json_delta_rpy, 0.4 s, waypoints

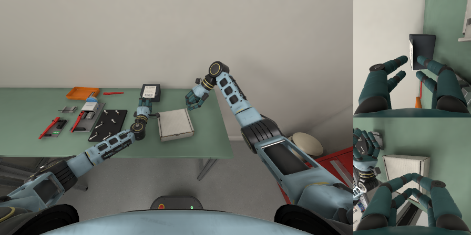R 573 -69 968, -13 52 -85, 17 -83 -53, 0, tips 18 -5 130, 19 4 131, -19 4 131, -19 -5 131. L 639 179 931, 99 -1 -10, -10 1 -99, 17, tips 19 17 130, 19 -16 130, -19 -22 130, -19 16 130. Base. Head 0 52. Camera 130 1 1434, 61 0 -79, 0 -100 0

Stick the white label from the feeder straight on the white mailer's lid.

{"right": {"position": {"x": 0.3, "y": -1.6, "z": -0.6}, "rotation": {"roll": -0.5, "pitch": 0.1, "yaw": 0.0}, "grip": 0.23, "thumb": {"thumb_x": 0.0, "thumb_y": -15.8, "thumb_z": 1.4}, "index": {"index_x": 0.0, "index_y": 16.1, "index_z": 0.6}, "middle": {"middle_x": 0.0, "middle_y": 16.9, "middle_z": 0.5}, "ring": {"ring_x": 0.0, "ring_y": -16.3, "ring_z": 0.3}}, "left": {"position": {"x": 49.8, "y": 1.6, "z": -5.1}, "rotation": {"roll": -0.7, "pitch": 0.0, "yaw": 0.7}, "grip": 0.22, "thumb": {"thumb_x": 0.0, "thumb_y": 3.2, "thumb_z": 1.0}, "index": {"index_x": 0.0, "index_y": -4.1, "index_z": 1.0}, "middle": {"middle_x": 0.0, "middle_y": 0.6, "middle_z": 0.7}, "ring": {"ring_x": 0.0, "ring_y": 4.4, "ring_z": 1.0}}, "base": {"forward": 0.1, "left": 0.1, "turn_left": 0.0}, "head": {"pan": -0.1, "tilt": 0.0}}
